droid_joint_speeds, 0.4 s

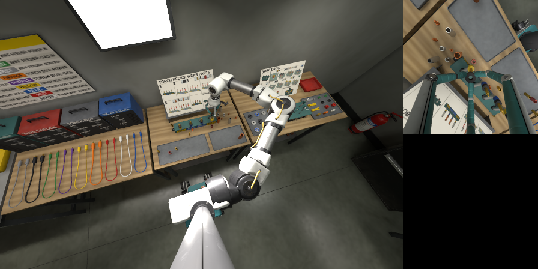R joints 113 51 -120 88 -76 78 102, 557 -270 192, 0 0 -100, -35 94 0, 21, tips 0 -18 199, 15 8 199, -14 8 199. Torso joints 399. Base. Camera 47 -27 1080, 38 -12 -92, -30 -95 0

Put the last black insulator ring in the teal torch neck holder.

[-0.07, -0.06, -0.03, -0.01, -0.06, -0.03, 0.05, 0.96, 0.000, 0.000, 0.000, 0.000, 0.000, 0.000, -0.003, -0.002, 0.000, 0.000, 0.000, 0.000, 0.000]
